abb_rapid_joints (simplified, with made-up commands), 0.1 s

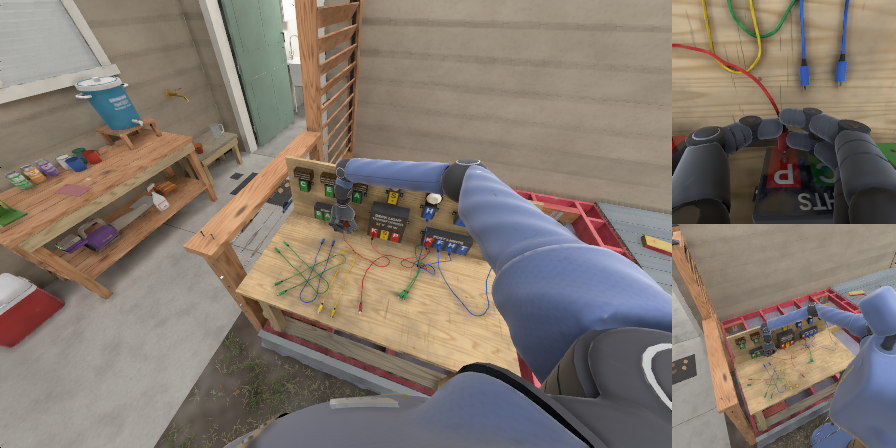R joints 73 29 -94 71 -72 -12 78, 884 -220 65, 4 -2 -100, 60 80 1, 0, tips 0 -13 158, 15 4 160, -15 14 159. Torso joints 915. Camera 138 -23 912, 68 -15 -72, -21 -98 0
MoveAbsJ [73.5,29.3,-94.4,70.9,-72.3,-12.5,77.6], v10, fine, tool0;
g_MoveTo 0.0;
Set_thumb [0.0,-13.3,158.3];
Set_index [15.2,3.5,159.7];
Set_middle [-15.2,13.8,159.3];
Set_torso [915.0];

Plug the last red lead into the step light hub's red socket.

MoveAbsJ [73.6,29.2,-94.4,70.2,-72.2,-12.3,77.0], v30, fine, tool0;
Set_thumb [0.0,-0.3,150.2];
Set_index [15.2,-6.0,154.2];
Set_middle [-15.2,3.2,154.9];
